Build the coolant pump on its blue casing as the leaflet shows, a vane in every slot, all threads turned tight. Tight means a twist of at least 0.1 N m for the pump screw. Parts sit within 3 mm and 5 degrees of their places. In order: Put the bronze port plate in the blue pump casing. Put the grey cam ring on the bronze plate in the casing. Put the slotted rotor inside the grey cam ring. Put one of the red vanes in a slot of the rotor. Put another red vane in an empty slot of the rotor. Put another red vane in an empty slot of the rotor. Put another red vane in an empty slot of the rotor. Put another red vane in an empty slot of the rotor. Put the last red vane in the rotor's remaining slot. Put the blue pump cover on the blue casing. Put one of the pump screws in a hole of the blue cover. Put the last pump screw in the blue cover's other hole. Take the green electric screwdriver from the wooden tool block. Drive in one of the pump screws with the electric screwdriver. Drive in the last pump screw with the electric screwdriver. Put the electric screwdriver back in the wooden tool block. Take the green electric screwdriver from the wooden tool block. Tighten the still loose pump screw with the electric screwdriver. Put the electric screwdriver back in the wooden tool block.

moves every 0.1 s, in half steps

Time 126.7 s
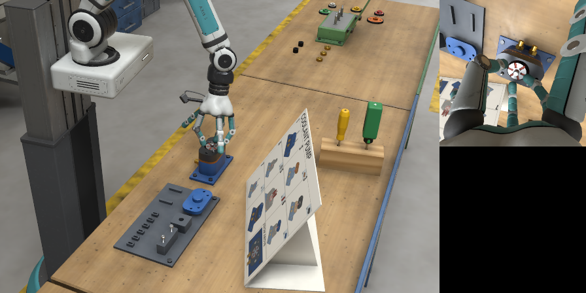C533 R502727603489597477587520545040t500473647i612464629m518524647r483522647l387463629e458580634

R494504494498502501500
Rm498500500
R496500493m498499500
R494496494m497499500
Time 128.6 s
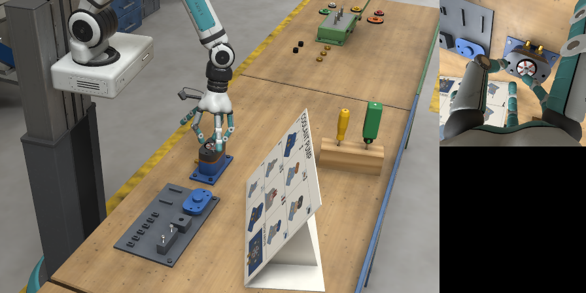C533 R501722598490597479587519545039t500473647i612464629m516523647r484522647l387463629e453577632

R479500409512502493500
R478504403512502493500
R478510403510502494500
R477518406511502495500
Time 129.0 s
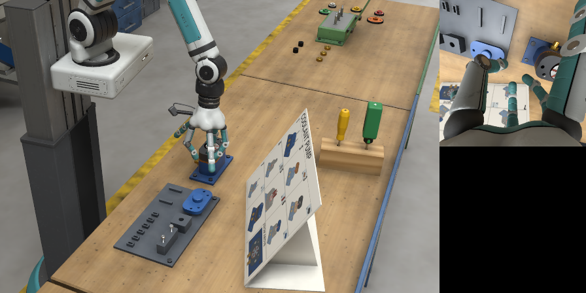C533 R497723577495599488589510545039t500473647i612464629m516523647r484522647l387463629e451580620

R478526408513502494500
R480536418510502494500
R482546433509500495500
R489542460507500496500
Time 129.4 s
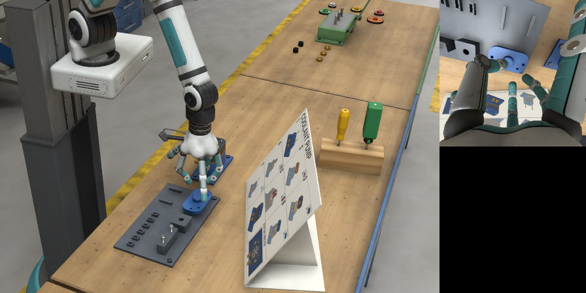C533 R493731560498600498590502544039t500473647i612464629m516523647r484522647l387463629e452587606

R496532482505502497500
R498516497
hold
hold
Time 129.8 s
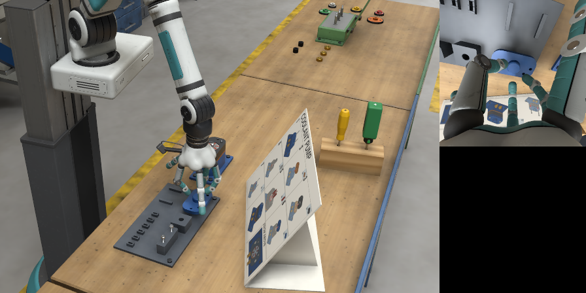C533 R492736557500600500590500544039t500473647i612464629m516523647r484522647l387463629e453591602

R498498501
hold
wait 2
R499498503
hold
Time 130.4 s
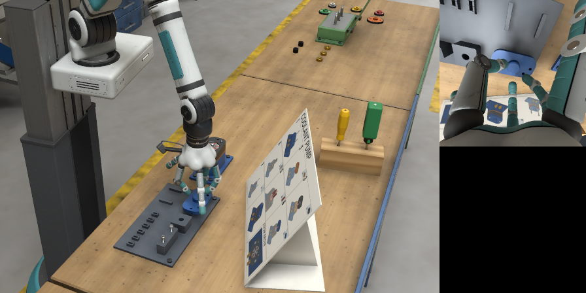C533 R492736557500600500590500544039t500473647i612464629m516523647r484522647l387463629e453591602

hold
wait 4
R498510501499498498500
R499524503
R499528503
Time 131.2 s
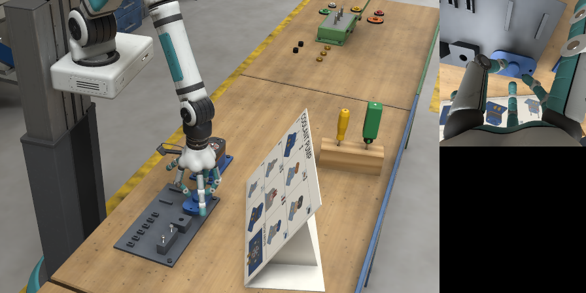C533 R493739558500600500590500544039t500473647i612464629m516523647r484522647l387463629e454592601

R498524501
R498516501
R498512501
hold
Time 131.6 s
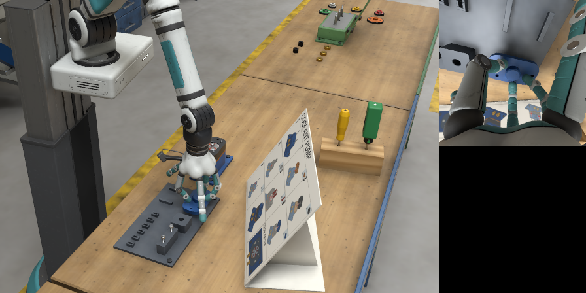C533 R493743558500600500590500544039t500473647i612464629m516522647r484522647l387463629e456595599

hold
Rt500502500m499498500r501499500
Rt500505500m498496500r503496500
hold
Rt500505500m497496500r503496500
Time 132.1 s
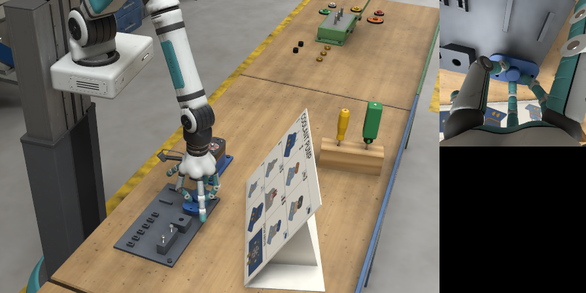C533 R493743558500600500590500544031t500477647i612464629m514519647r486519647l387463629e456595599

Rt500505500m497496500r503496500
Rt500505500m497496500r503496500
Rt500501499m499499499r501499499
Rt500511494i498501502m494492495r506492495l502501502
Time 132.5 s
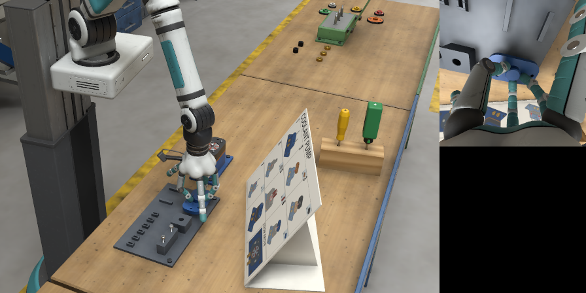C533 R493743558500600500590500544027t500479647i612464629m513518647r487518647l387463629e456595599

Rt500520487i494502505m489485489r511485489l504501504
Rt500526483m486481486r515480486l506502506
Ri494502505r514481486l507502506
R498492501i494502505l507502506
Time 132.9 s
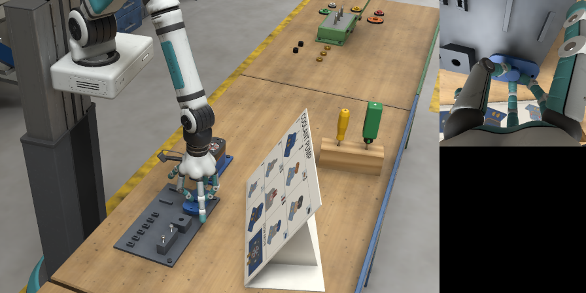C533 R493743558500600500590500544024t500481646i606466635m512517646r488516646l394465635e456595599

R498482501i494502505l506502505
R500462504i494502504l505502504
R500444512i494502504
R505428535i493502504
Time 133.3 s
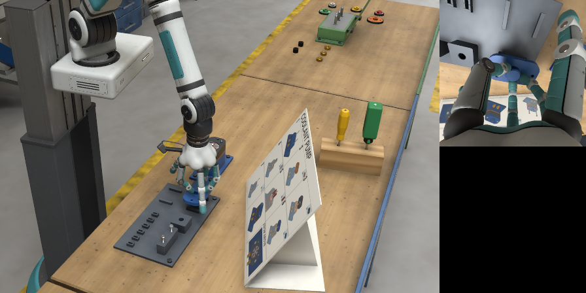C533 R493735559500600500590500544024t500481646i599468640m512517646r488517646l399467639e453590603

R510422557i493502504l501500501
R513432579
R516448591i495502502
R519462596
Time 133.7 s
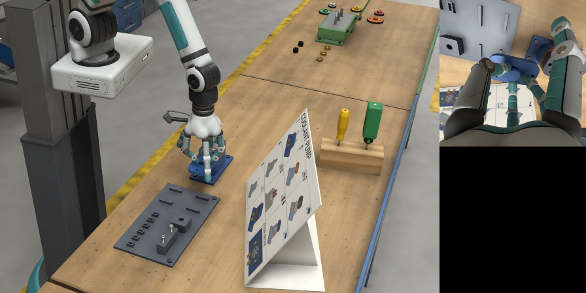C533 R497722577500600499590500544024t500481646i591470644m512517646r488517646l400468640e448580617

R520474601i497501501
R520484601
R518490597
R514498580
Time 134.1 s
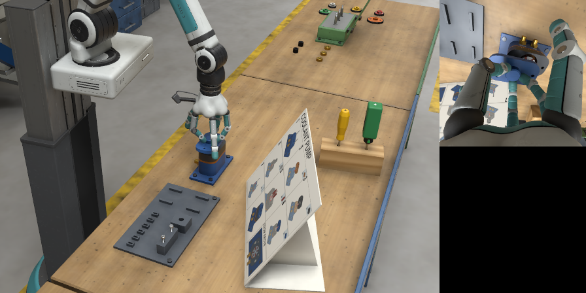C533 R501719599500600499590500544024t500481646i590471645m512517646r488517646l400467640e447576628

R511504559
R506510532
R502512511
hold
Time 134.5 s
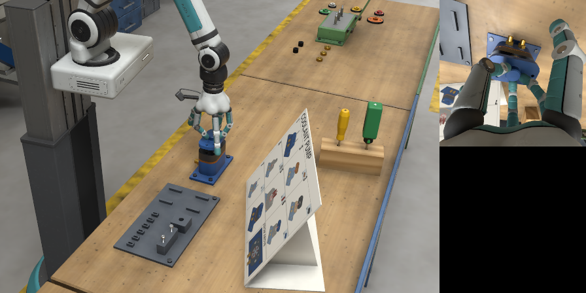C533 R503722605500600499590500544024t500481646i590471645m512517646r488517646l400467640e449576631

hold
hold
R497496499
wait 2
R497496499
hold
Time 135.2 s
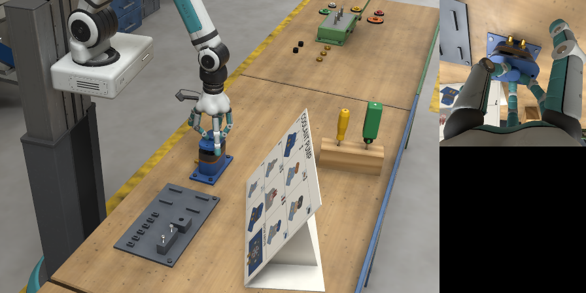C533 R503722605500600500590500544024t500481646i590471645m512517646r488517646l400467640e450576630

hold
hold
R499500498501500497500
R498504497501502497500
R496506498
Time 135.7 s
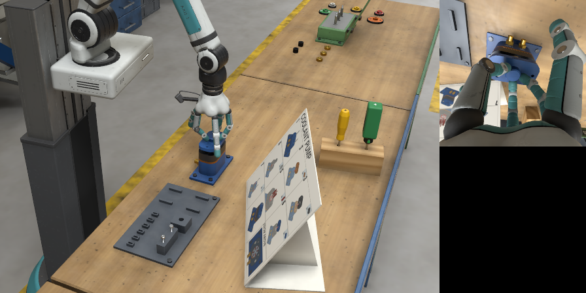C533 R503723605501600500590499544024t500481646i590471645m512517646r488517646l400467640e450576630

R497504499499502498500
R497504499
R497504499
R497506499
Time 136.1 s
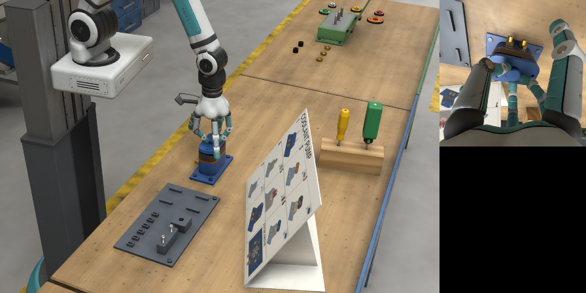C533 R503725604502600499590499543024t500481646i590471645m512517646r488517646l400467640e451577629

R498508501m486482487r513480486l501500500
hold
R499498498t500524485l502501501
R497496499l504502503
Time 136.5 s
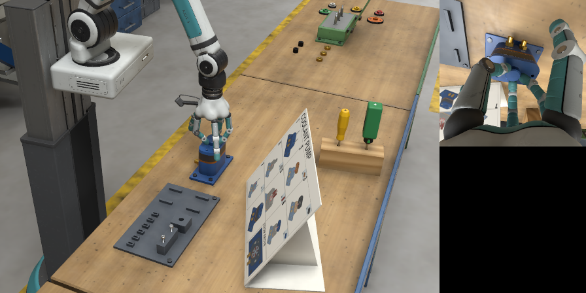C533 R503726605502600499590499543024t500481645i590471645m512517646r488517646l402468641e452578629

R497496499l505502503
hold
Rl501500500
Rl501500500
Rl502501501
R497498499t500513493m493490494r507489494l501500501
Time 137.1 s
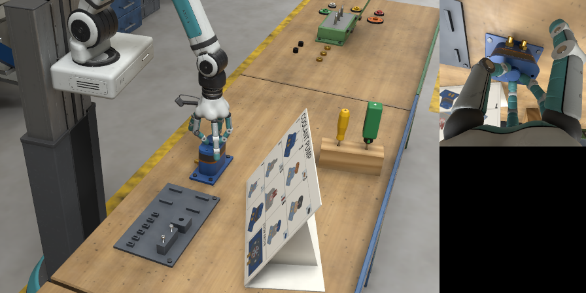C533 R503726605502600499590499543024t500481645i590471645m512517646r488517646l407470643e452578629

Rt500500499m500499500r500499500l499500500
Rt500499500m500501500r500501500
R497498499
Rt500500499m500501499r500500499
Rr499500499
Rt500499499m501501499r499501499
Rt500499500
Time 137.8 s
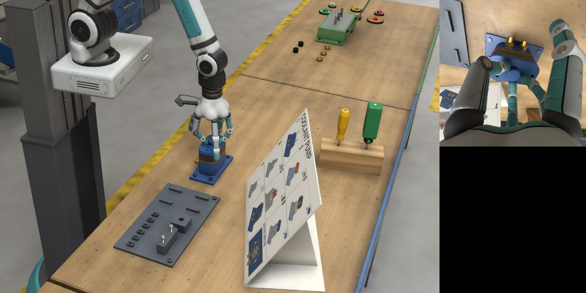C533 R503726605502600499590498543030t500478645i590471645m514519645r486519646l406470643e452578629

R499490498
R499476498t500499501i507498497m500500501l495498497
R492470479500506500500t500498501i512496493m500500501r500501501l490497493
R479472447501514502500t500498501i513496492l487495490
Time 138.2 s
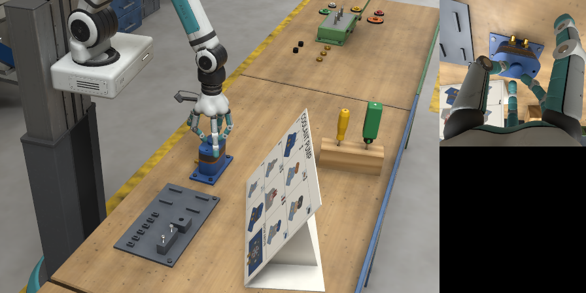C533 R502722601502600499592499540032t500477646i598469641m514520646r486520646l400468640e449576630

R473476418500518500500i513496491m501500501l487496490
R470484406500520500500i510497493l490497492
R466492403501522502500t500499500i508497494l494498495
R468496402500522500500i506498495
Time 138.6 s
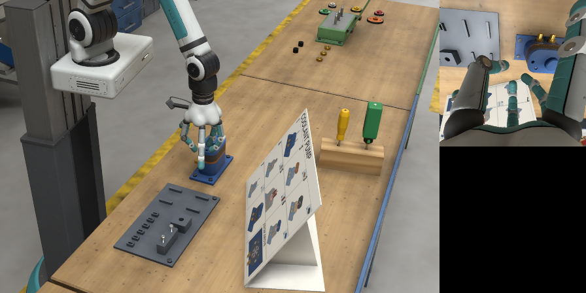C533 R495719581501600500597499525033t500475646i611464631m515520647r486520647l388464630e445576622

R468498402500522500500
R466502403500522500500
R466504403498522501500
R469508404498522501500
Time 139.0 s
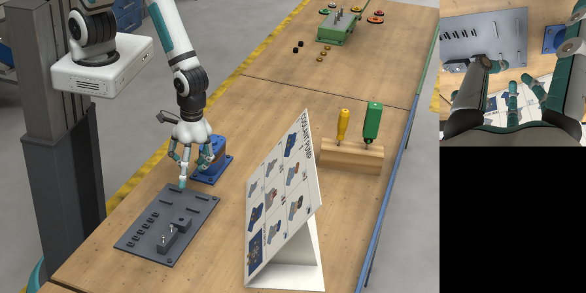C533 R488720559501600500600499509034t500475646i612464630m515520647r486520647l388463630e444580612

R469510404498522501500
R467514405498522501500
R468518407500522500500
R469522408500522500500
